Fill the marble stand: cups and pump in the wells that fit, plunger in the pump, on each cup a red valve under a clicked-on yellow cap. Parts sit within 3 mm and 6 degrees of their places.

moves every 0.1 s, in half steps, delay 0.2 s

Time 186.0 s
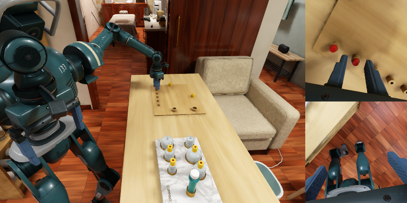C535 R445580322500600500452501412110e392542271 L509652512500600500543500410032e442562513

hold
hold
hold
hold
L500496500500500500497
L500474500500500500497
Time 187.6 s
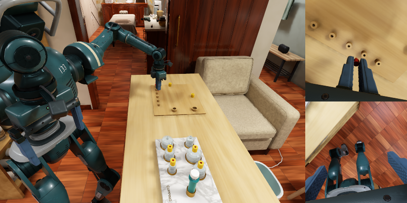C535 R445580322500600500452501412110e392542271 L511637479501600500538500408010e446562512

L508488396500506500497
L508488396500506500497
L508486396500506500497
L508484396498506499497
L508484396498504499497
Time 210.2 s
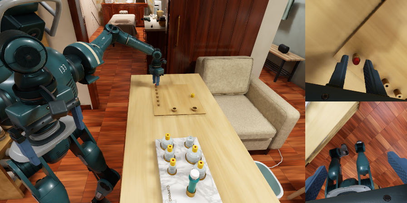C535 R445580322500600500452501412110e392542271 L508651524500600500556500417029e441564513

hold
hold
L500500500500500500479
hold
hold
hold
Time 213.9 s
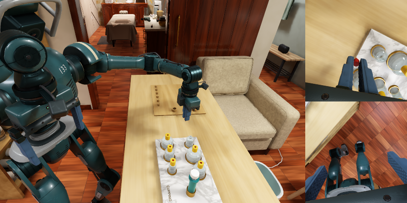C535 R445580322500600500452501412110e392543271 L538629400499600500530501405011e499589462

L509516465
L505514481
L503510493
hold
hold
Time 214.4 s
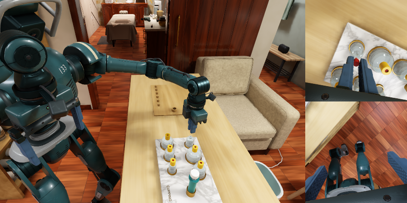C535 R445580322500600500452501412110e392543271 L542633387500600500529500404011e502590449

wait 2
L498506499
L498512499
L498514499
L498512499
L500512500
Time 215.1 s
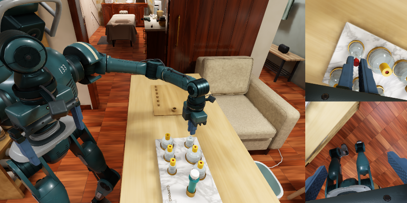C535 R445580322500600500452501412110e392543271 L542635387500600500529500404011e502591449

L500512500
L500510500
hold
hold
hold
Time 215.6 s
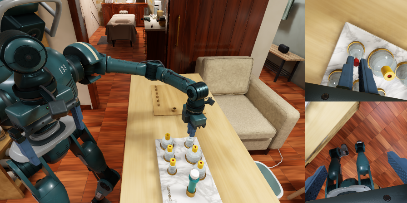C535 R445580322500600500452501412110e392543271 L541638387500600500529500404011e502593449

L500506500
L500510500
L500510500
L500504500500500500513
L500502500
hold
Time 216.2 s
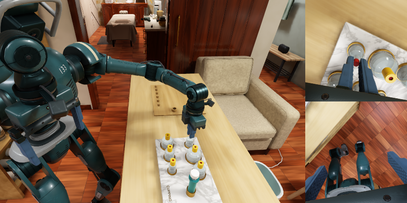C535 R445580322500600500452501412110e392543271 L541640387500600500529500404011e502593449

hold
L500498500
L500490500
L500480504500500500514
L507472526
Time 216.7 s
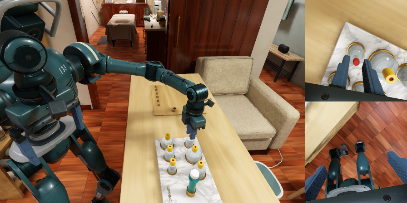C535 R445580322500600500452501412110e392543271 L541640387500600500529500404024e502593449

L514470553e496480539
L519476580501498498500e490480560
L522488598501496496500e484486569
L526498606501496496500
L528504607501496496500
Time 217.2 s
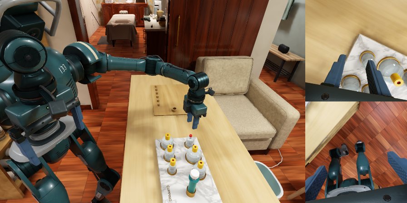C535 R445580322500600500452501412110e392542271 L545633403502600500530500405038e500589461

L526508606503496497500
L527510604503496497500
L527514604501496496500
L527516604502496494500
L526516606502496494500
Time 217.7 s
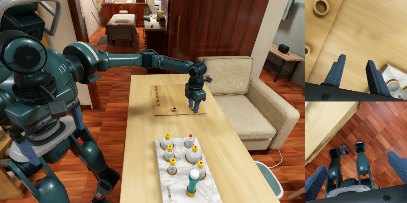C535 R445580322500600501452501412110e392542271 L552635429505600502534500406038e494588475

L527514604501496496500
L527514604501496496500
L527514604501496496500e482488525
L528516607504494495500e487490518
L527516604e489494513
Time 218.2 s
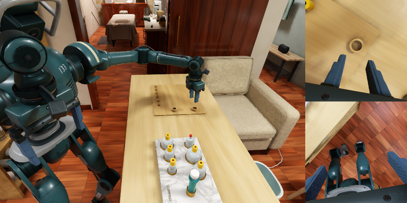C535 R445580322500600501452501412110e392542271 L559639458509600503537500407038e486586486

L524518599501496496500
L523516590
L519518574
L515520557503500499500
L510518536
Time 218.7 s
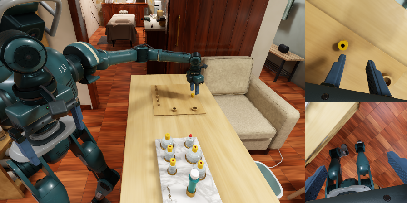C535 R445580322500600500452501412110e392542271 L566643485512599505540499409038e484585489

L506516519
hold
L501502503
L500500500
hold
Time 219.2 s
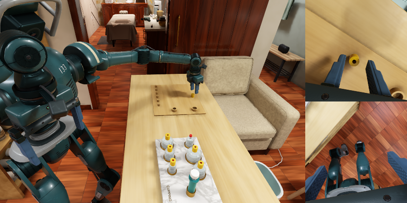C535 R445580322500600500452501412110e392542271 L568647492513599506540500409038e486587487

hold
hold
L494512500
L487524499
L492530499
L498530499
